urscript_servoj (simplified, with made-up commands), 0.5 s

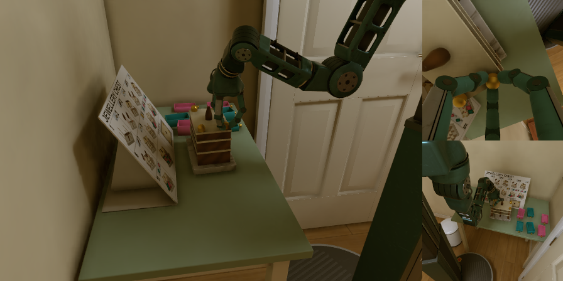R joints -64 12 106 -34 -95 -128, 305 319 952, -1 0 -100, -100 -3 1, 17, tips 0 -16 152, 15 8 152, -14 8 152. Torso joints 787. Base. Camera -320 776 1331, 73 -48 -49, -55 -83 -1
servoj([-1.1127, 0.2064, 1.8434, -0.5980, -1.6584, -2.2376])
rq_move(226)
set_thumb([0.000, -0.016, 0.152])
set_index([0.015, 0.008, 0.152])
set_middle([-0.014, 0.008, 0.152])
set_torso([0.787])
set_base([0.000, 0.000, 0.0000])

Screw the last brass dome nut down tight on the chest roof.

servoj([-1.1305, 0.2588, 1.7700, -0.7026, -1.8116, -1.9953])
rq_move(222)
set_thumb([0.000, -0.017, 0.152])
set_index([0.016, 0.010, 0.152])
set_middle([-0.016, 0.009, 0.152])
set_base([0.000, 0.000, -0.0004])
